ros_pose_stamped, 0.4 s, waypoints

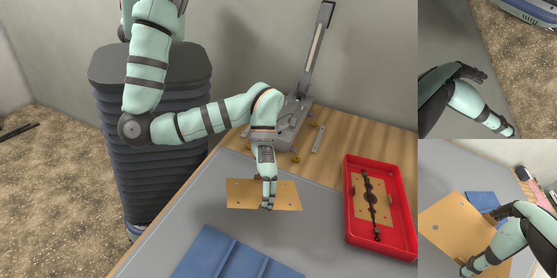R 214 -515 866, 1 0 -100, -17 -99 0, 81, tips 13 -11 103, 17 90 104, 3 89 105. L -103 383 500, -68 30 -67, -70 -1 71, 81, tips 13 10 103, 18 -89 104, 3 -89 105. Base. Camera -2 -906 1366, 15 75 -64, 98 -17 3
right_pose: {position: {x: 0.2141, y: -0.5145, z: 0.8662}, orientation: {x: -0.996, y: 0.086, z: -0.006, w: 0.001}}
right_gripper: {position: 0.0806}
right_thumb: {thumb_x: 0.0131, thumb_y: -0.0109, thumb_z: 0.1028}
right_index: {index_x: 0.0173, index_y: 0.0899, index_z: 0.1036}
right_middle: {middle_x: 0.0032, middle_y: 0.0890, middle_z: 0.1046}
left_pose: {position: {x: -0.1030, y: 0.3827, z: 0.5001}, orientation: {x: 0.604, y: -0.684, z: -0.371, w: 0.171}}
left_gripper: {position: 0.0806}
left_thumb: {thumb_x: 0.0127, thumb_y: 0.0103, thumb_z: 0.1033}
left_index: {index_x: 0.0178, index_y: -0.0890, index_z: 0.1043}
left_middle: {middle_x: 0.0034, middle_y: -0.0895, middle_z: 0.1053}
base: {forward: 0.0000, left: 0.0000, turn_left: 0.000}

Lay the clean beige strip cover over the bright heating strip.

right_pose: {position: {x: 0.2664, y: -0.4318, z: 0.8654}, orientation: {x: -0.999, y: -0.036, z: -0.009, w: 0.006}}
right_gripper: {position: 0.0733}
right_thumb: {thumb_x: 0.0101, thumb_y: 0.0011, thumb_z: 0.1048}
right_index: {index_x: 0.0169, index_y: 0.0771, index_z: 0.1068}
right_middle: {middle_x: 0.0034, middle_y: 0.0788, middle_z: 0.1056}
left_pose: {position: {x: -0.1030, y: 0.3828, z: 0.5002}, orientation: {x: 0.604, y: -0.684, z: -0.371, w: 0.171}}
base: {forward: 0.0001, left: 0.0000, turn_left: 0.000}
